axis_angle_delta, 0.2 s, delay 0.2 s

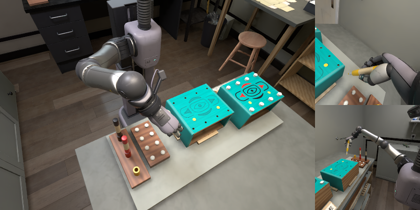R 606 -180 239, -6 37 -93, 98 17 0, 11, tips 12 25 104, 20 50 105, 5 47 105, -9 36 47. Base. Camera 800 -374 708, -50 33 -80, 49 87 4

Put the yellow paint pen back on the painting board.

position: 1.0 -9.8 -1.9; rotation: -0.99 -0.17 0.00 20.9; gripper: 0.0; thumb: 0.3 1.5 -0.5; index: -0.2 -1.1 -0.5; middle: 0.0 -0.4 -0.2; ring: 0.0 0.0 0.0
base: 0.0 0.0 0.0
